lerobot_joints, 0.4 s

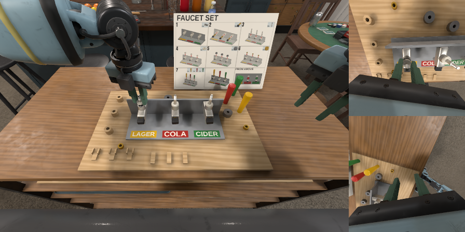R joints 152 66 -108 119 -70 97 -68, 405 -325 195, 0 0 -100, -86 -50 0, 40. L joints 134 29 -101 100 -77 84 -125, 496 106 135, 4 -1 -100, -26 -97 0, 21. Torso joints 416. Base. Head 0 51. Camera 185 0 438, 63 0 -78, 0 -100 0
{"right_j1.pos": 152.0, "right_j2.pos": 66.3, "right_j3.pos": -107.9, "right_j4.pos": 119.3, "right_j5.pos": -70.4, "right_j6.pos": 96.8, "right_j7.pos": -68.3, "right_grip.pos": 36, "left_j1.pos": 133.9, "left_j2.pos": 28.6, "left_j3.pos": -100.9, "left_j4.pos": 100.3, "left_j5.pos": -76.6, "left_j6.pos": 84.2, "left_j7.pos": -125.2, "left_grip.pos": 19, "t1.pos": 416.4, "forward.pos": 0.0, "left.pos": 0.0, "turn_left.pos": 0.0, "pan.pos": -0.1, "tilt.pos": 51.0}

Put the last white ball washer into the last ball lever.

{"right_j1.pos": 151.9, "right_j2.pos": 66.3, "right_j3.pos": -108.0, "right_j4.pos": 119.4, "right_j5.pos": -70.4, "right_j6.pos": 96.7, "right_j7.pos": -68.3, "right_grip.pos": 36, "left_j1.pos": 132.5, "left_j2.pos": 27.8, "left_j3.pos": -101.3, "left_j4.pos": 98.9, "left_j5.pos": -76.3, "left_j6.pos": 84.6, "left_j7.pos": -125.9, "left_grip.pos": 0, "t1.pos": 416.8, "forward.pos": 0.0, "left.pos": 0.0, "turn_left.pos": 0.0, "pan.pos": -0.1, "tilt.pos": 51.0}
